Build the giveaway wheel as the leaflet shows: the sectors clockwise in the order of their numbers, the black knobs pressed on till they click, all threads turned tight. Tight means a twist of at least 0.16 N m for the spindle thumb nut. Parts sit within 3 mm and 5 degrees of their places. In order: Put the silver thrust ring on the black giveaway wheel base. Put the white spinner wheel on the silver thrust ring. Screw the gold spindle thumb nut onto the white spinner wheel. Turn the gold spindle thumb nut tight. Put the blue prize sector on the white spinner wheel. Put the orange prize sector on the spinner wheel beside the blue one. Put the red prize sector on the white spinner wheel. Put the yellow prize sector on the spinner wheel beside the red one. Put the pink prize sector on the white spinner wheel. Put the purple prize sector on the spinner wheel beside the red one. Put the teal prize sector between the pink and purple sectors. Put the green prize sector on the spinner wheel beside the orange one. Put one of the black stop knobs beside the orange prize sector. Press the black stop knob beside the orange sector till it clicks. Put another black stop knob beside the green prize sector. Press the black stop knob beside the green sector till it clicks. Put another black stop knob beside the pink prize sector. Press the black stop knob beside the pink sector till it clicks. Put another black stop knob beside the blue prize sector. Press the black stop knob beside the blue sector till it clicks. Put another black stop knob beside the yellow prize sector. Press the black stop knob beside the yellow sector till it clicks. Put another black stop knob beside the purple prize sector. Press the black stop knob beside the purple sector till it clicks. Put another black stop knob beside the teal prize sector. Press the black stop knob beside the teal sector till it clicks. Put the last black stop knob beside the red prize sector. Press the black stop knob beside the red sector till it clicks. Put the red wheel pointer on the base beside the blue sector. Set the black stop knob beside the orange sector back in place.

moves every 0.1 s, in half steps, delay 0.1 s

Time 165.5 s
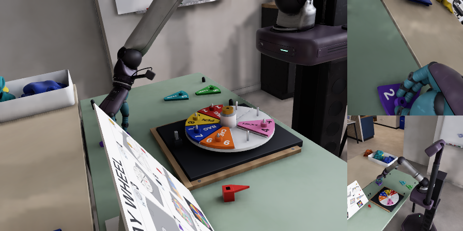C527 R445605445500600500442500419011t515534624i524560625m506560625r490540564l479539558e518490482

R502452501r500500497l501501498e516474488
R516422502498496499500l501501498e532448488
R541404503498492499500r499500497l500500498e547424497
R575408507500484500500
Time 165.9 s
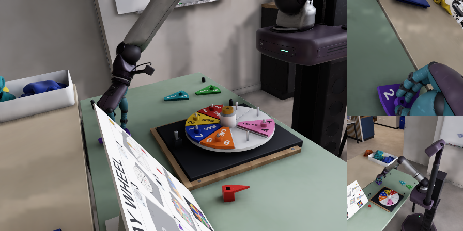C527 R446598445500600500443500418010t515534624i524560625m507560625r491540560l479540555e523483481

R606424509500478500500t501511497i499494498m499495498r500501497l500500498
R626444511501474498500t501512496m499494497l500501498
R638460512501472498500t501514495i498493497m500493497r500501498l500501498
R642470511501470498500t501514495i498492497m500493497r499501499
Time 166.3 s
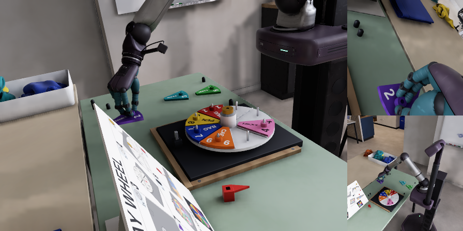C527 R462586446500600500452500412010t515535624i524560625m506559625r490541557l479541552e532468487

R646474512500470500500l500501499e560438531
R646478512500470500500r500501499
R646478512501468498500
R646480512501468498500
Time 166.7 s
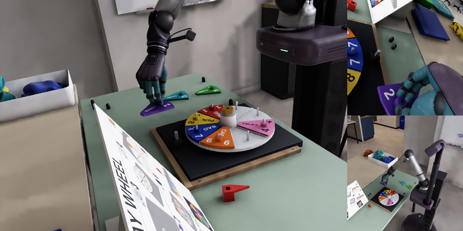C527 R485582448499600500467500406010t515535624i524560625m506559625r490542556l478542551e542458492

R646482512501468498500
R648484513501470498500
R648488513499470498500
R646494512499470498500
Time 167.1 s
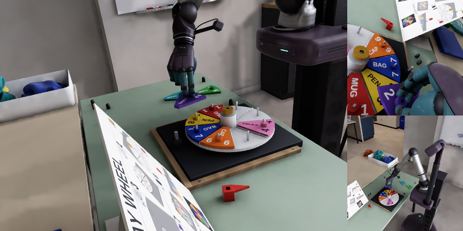C527 R508579450500600500484500401010t515535624i524560625m506559625r490542556l478542551e553451496

R646506512500470500500e545476509
R630522510500472500500e522490502
R606540509500478500500
R571544508501484498500
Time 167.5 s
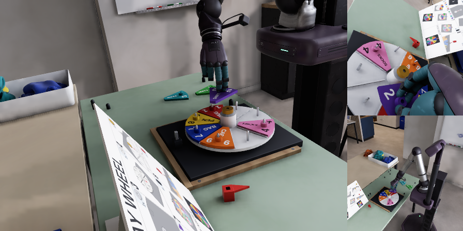C527 R531580452499600500500500400010t515535624i524560625m506559625r490542556l478542551e557448498

R538532507t501509497i499495498m500495498r500501500
hold
hold
hold
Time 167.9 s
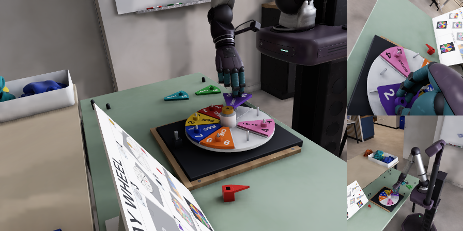C527 R537585452500600500505500400010t515535624i524560625m506559625r490543556l478542551e554450498

hold
R501500502500502500500
R501502502500506500500
R501506502
R501514502
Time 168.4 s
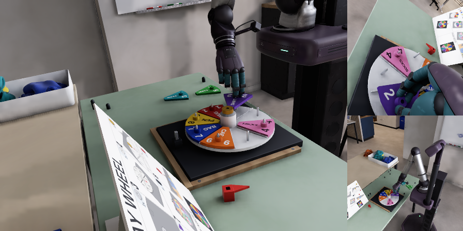C527 R537586452500600500504500400010t515535624i524560625m506559625r490543556l478542551e553451498

R501528502
R501540502
R501544502
R501540502
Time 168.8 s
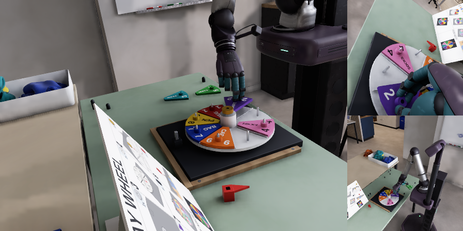C527 R537590453501600500503500400010t515535624i524560625m506559625r490543556l478542551e546455498

R501526502
hold
hold
R502500501
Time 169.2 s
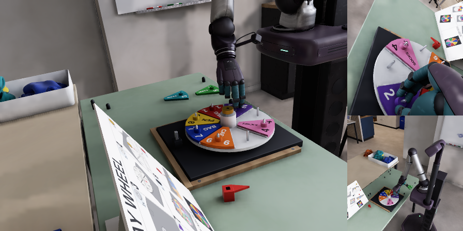C527 R537595453500600500503500400010t515535624i524560625m506559625r490543556l478542551e543458498

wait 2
Rt501505499i499497499m500498499
Rt500501500i500501500m500500501
Rt500498500i500502500m500502500
R501498502t500496500i500504500m500504500
Rt500492499i500508500m500509499r500499502l500499501
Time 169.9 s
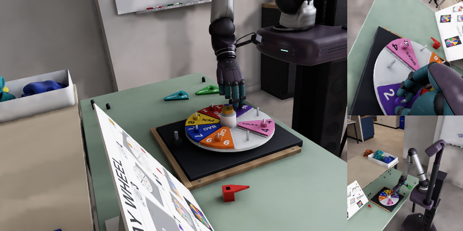C527 R537595453500600500503500400014t515533624i524562625m506561625r490543556l478542551e542458498

Rt500492500i500508500m500509500r500500504l500498504
Ri500504500m500505500r500499503l500499503
Rr500498506l501499505
Rl501499504
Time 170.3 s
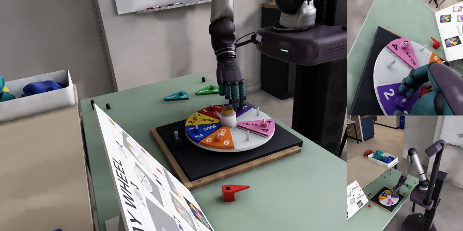C527 R537595453500600500503500400030t515525624i524569625m506569625r490542560l478540555e543458498

Rr499500503l501499504
R502482501r500500502
R502452501r500500502
R495434511498508501500
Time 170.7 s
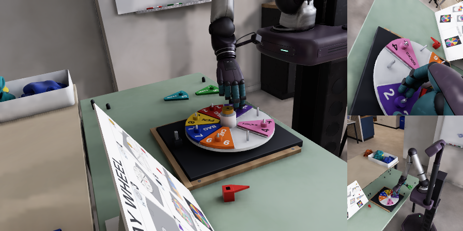C527 R537593453500600500503500400030t515524624i524569625m506569625r490541565l479539559e545456498

R483440531499522502500
R472462548500536500500
R463484558500544500500
R460496561500550500500
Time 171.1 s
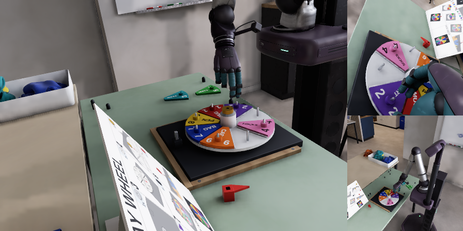C527 R534585457500600500490500400030t515524624i524569625m506569625r490541566l479539559e555449501

R459504563500550500500
R459506563500550500500
R459508565500550500500
R459508565500550500500
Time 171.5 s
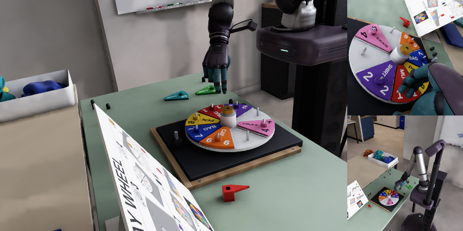C527 R527585467500600500463500407030t515524624i524569625m506569625r490541566l479539559e556449505

R459508565500552500500
R459506563500552500500
R459506563502550501500
R459506563502550501500
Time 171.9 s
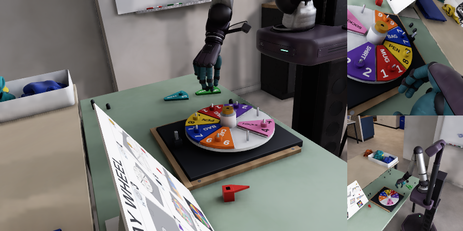C527 R520587477500600499438500421030t515524624i524569625m506569625r490541566l479539559e555450507

R459508563502550501500
R459508563499550502500e484506483
R459508563499550502500e482508468
R459508563501550502500e480510453
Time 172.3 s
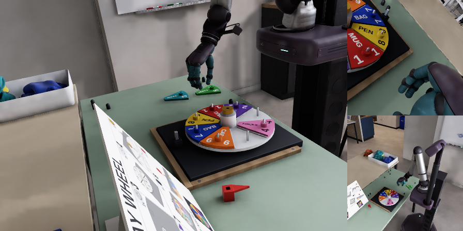C527 R513588487500600499419500442030t515524624i524569625m506569625r490541566l479539559e552451505

R459508563502552501500e478512446
R459508563502550501500e477514443
R459506563500550500500e475518441
R459508563500550500500e474524439
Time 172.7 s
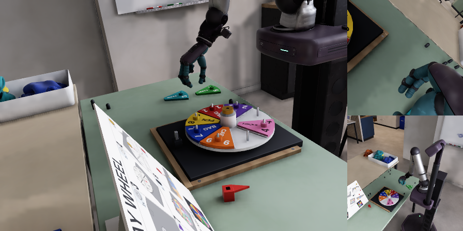C527 R506590497500600500406500467030t515524624i524569625m506569625r490541566l479539559e549453497

R459510563502552501500e470528435
R457514563502550501500e465536432
R459518563502550501500e462544429
R462528560502546501500e454552435
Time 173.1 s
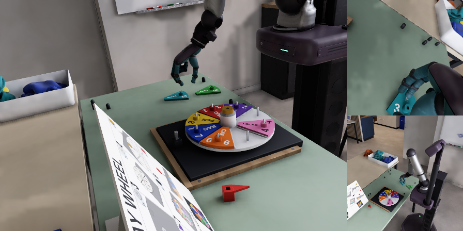C527 R499592507500600500400500495030t515524624i524569625m506569625r490541566l479539559e543458486

R469540551501540502500e448562442
R477538537501530502500e452556455
R488526521e469540468
hold
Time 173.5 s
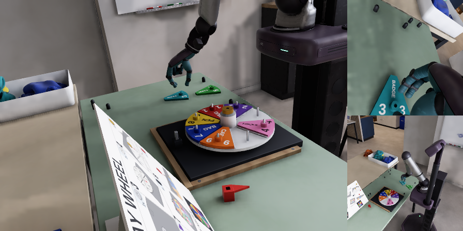C527 R494597515500600500401500516030t515524624i524569625m506569625r490541566l479539559e536467479

R499504504500502500500
hold
hold
R502526501t500505500i500497500m500496500
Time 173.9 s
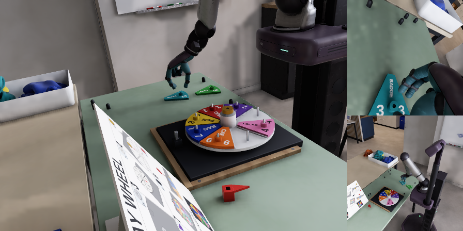C527 R494598515500600500402500518030t515524624i524569625m506569625r490541566l479539559e535468478

R504548499
R504548499i500497500m500496500
Rt500504500i500497500m500496500
Rt500504500i500497500m500496500
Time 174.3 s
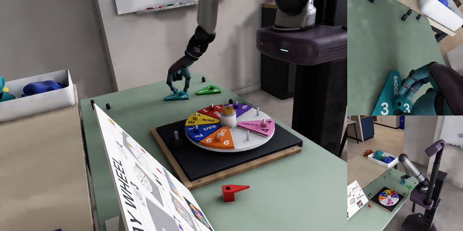C527 R494605515500600500402500518022t515529624i524566625m506565625r490541566l479539559e530475476

Rt500504500i500497500m500496500
Rt500504500i500497500m500496500
Rt500504500i500497500m500496500
Rt500499500i500497500m500501500
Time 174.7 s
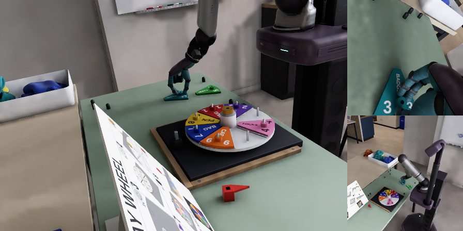C527 R494605515500600500402500518013t515533625i524561625m506560626r490541566l479539559e530475475

Ri500496501m500501500
Ri500498501
Rt500507498i499499499m500496499
R501484502t501510498r500500497l500500498
R501454502i499499499m500496499e537460496
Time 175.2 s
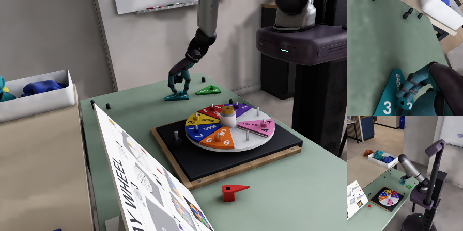C527 R494605515500600500402500518012t515533624i524560625m506560625r490541565l479539559e530475476

R503420490t501508498i499496499m500495498r500500497l501500497e569428497
R504396470t500509497i499494498m500494497r500500497e604402500
R510400436l501501497e620404488
R515422404500498500500r500500497e617434452
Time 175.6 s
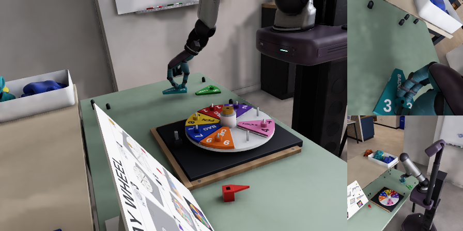C527 R494593513500600500402500518011t515534624i523560625m506560625r490540561l479539556e544462475

R522450377t500510497i500496499l500500498e611468411
R529470363501496498500r500501497l500500498e611494388
R537478361e618506386
R547480364500496500500e628510399
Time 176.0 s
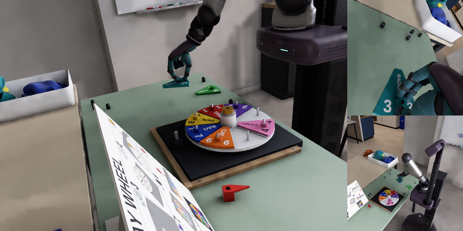C527 R498584494500600500401500517010t515534624i524560625m506560625r490541558l479540553e562458460

R559480367r499501498l500501499e638508417
R568482372499496502500e642506438
R577482376t500511497m499494498l500501499e644502462
R585482383500496500500t500512496i499495498m499493497r500501499l500501499e639494487
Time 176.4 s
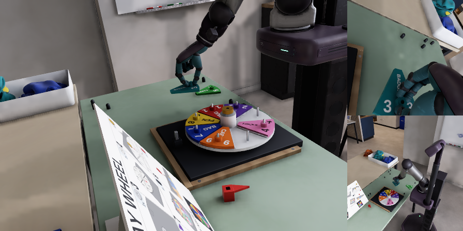C527 R507581472500600500401500515010t515534624i524560625m506560625r490542556l479541552e585459448

R594482389t500514496i499494498m500492497e629484514
R602480396500496500500e614476539
R610480404498496499500e600468558
R616480414498496499500t501514495m499491496e581462575
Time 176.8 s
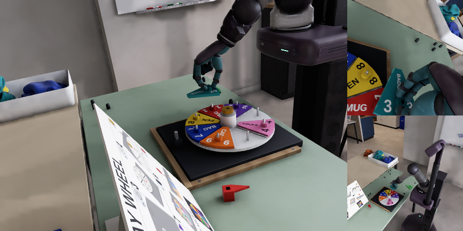C527 R522579454500600501401500513010t515535624i524560625m507560625r490543556l478542551e605456452

R623486425498496499500e560466575
R626500436500496500500e540472565
R612522451500496500500e525490528
R580550467e520520474
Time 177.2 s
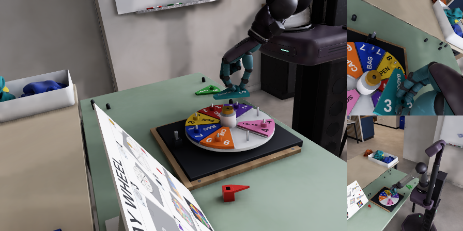C527 R542577442499600500401499511009t515536624i524560625m506560625r490543556l478542551e614452462

R547556480
R521542491
R509520498
hold
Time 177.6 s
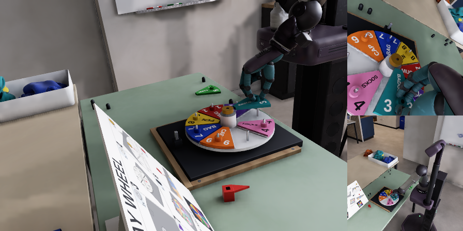C527 R550585438499600500401499510009t515536624i524560625m506560625r490543556l478542551e617456456

hold
hold
hold
R503500503499494502500
R505502504498490506500
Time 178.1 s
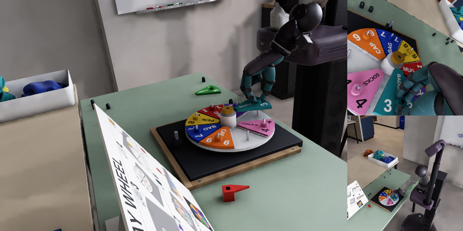C527 R550585438500600500401500510009t515536624i524560625m506560625r490543556l478542551e617456456

R507506504498490506500e539520488
R505510504e527520485
R501512502e513518483
R499516504e509518482
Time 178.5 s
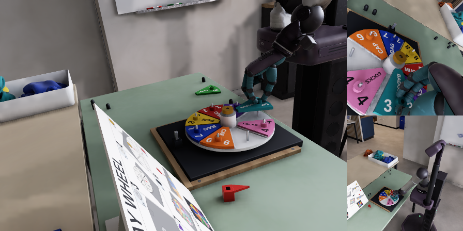C527 R551586438497600499400497506009t515536624i524560625m506560625r490543556l478542551e622460454

R499514502
R499514502
R499514502
R499516502
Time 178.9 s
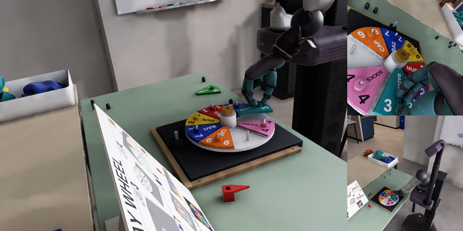C527 R551589438497600499400497506009t515536624i524560625m506560625r490543556l478542551e624463451

R499516502
R501514502
R501514502
R501514502
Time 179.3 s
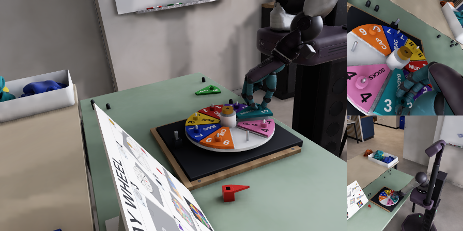C527 R551591438497600499400497506009t515536624i524560625m506560625r490543556l478542551e626466448

R499514502
R499514502
R499514502
hold
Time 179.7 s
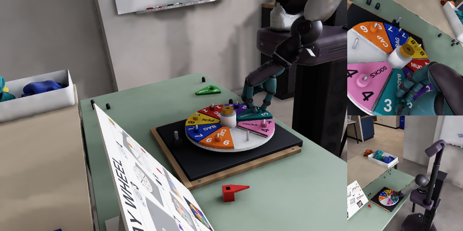C527 R551594438497600499400497506009t515536624i524560625m506560625r490543556l478542551e628470445

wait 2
Rt500512496i498495498
Rt500505498i499498499m500496498
Rt500499500i500501500m500501500
R501498502t500498500i501502500m500503500
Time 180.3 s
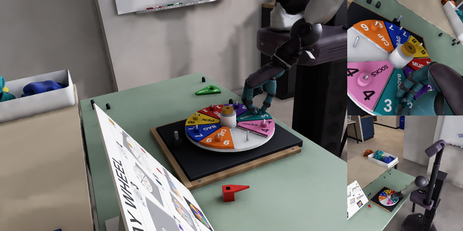C527 R551595438497600499400497506011t515535624i524561625m506561625r490543556l478542551e629471445

Rt500496500i501504500m500504500
Rt500490500i500509500m500508500r500498502l500499501
R499500502m500508500r500498506l501498505
Ri499504500m500504500r500498505l500499504
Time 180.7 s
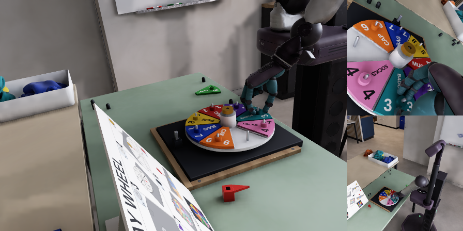C527 R551595438497600499400497506028t515526624i524569625m506569625r490541558l478540553e629471445

Rl500499503
Rr500501504l500500502
R499498502r500501504
R499478502r500500504l501500502
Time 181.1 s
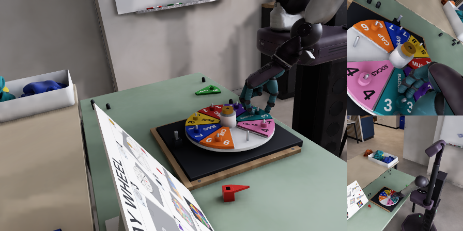C527 R551595438497600499400497506030t515524624i524570625m506569625r490541564l478540556e629471445

R499448502
R473434509500492500500l500500502
R436440519500484500500l500500502
R408464530500476500500e529550458
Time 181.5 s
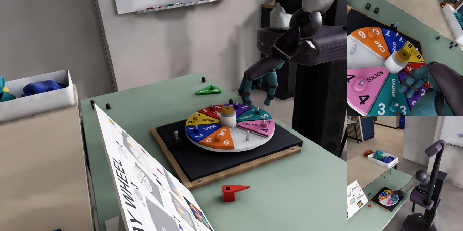C527 R547586439497600499400497502030t515524624i524570625m506569625r490540566l478539559e622461452

R398484531501472498500e548612405
R395496533500470500500e526644379
R388500543499466502500e473652368
R383504560499464502500e409644372
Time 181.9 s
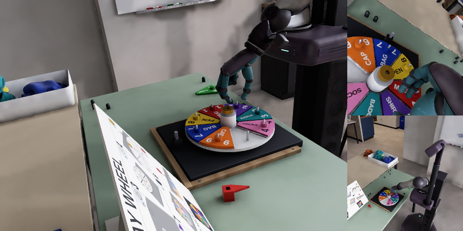C527 R531585444499600500401499486030t515524624i524570625m506569625r490540566l478539559e625479436

R386506578498462501500e357626389
R395508593498460499500e311604417
R409508607498460499500
R422508619500460500500
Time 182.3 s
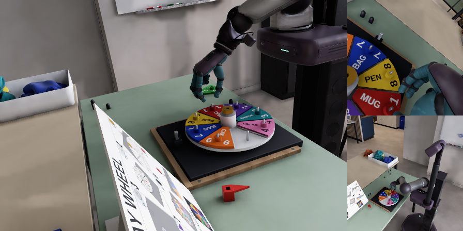C527 R513586457499600500406499465030t515524624i524570625m506569625r490540566l478539559e599498420

R443510629500460500500
R461510637500460500500
R483510641498462499500e286546564
R501508642498462499500e302548583
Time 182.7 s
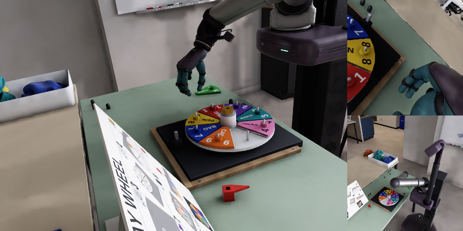C527 R505588478499600500416499445030t515524624i524570625m506569625r490540566l478539559e563506424

R520510641498462499500e316550599
R538510638501462498500e336526618
R557510630501462498500e354488640
R571510622500462500500e374454658
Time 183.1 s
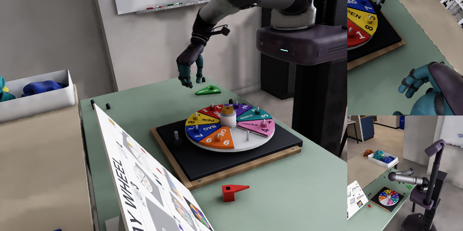C527 R509590500500600500430500429030t515524624i524570625m506569625r490540566l478539559e535510441

R582514613500462500500e393456663
R585524603500464500500e411466660
R573540581501472498500
R554548557501480498500
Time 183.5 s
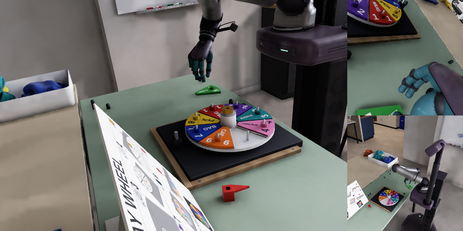C527 R522593517499600500445499417030t515524624i524570625m506569625r490540566l478539559e519505466

R532540532501488498500
hold
hold
hold
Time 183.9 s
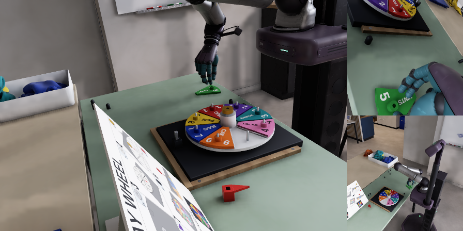C527 R526598521500600500449500414030t515524624i524570625m506569625r490540566l478539559e515508472

hold
R502524501t500504500i500496500m500495500
R502546501
R502546501i500496500m501495500
R502528501t500503500i500496500m501495500
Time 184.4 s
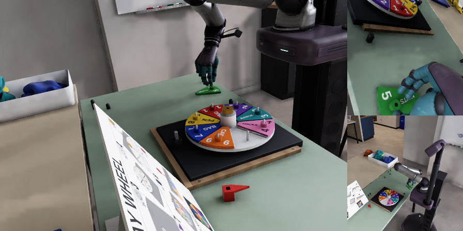C527 R526603521500600500449500414023t515527624i524566625m506565625r490540566l478539559e514511474

Ri500496500m500495500
Rt500503500i500496500m500495500
Rt500503500i500496500m500495500
Rt500503500i500496500m500495500
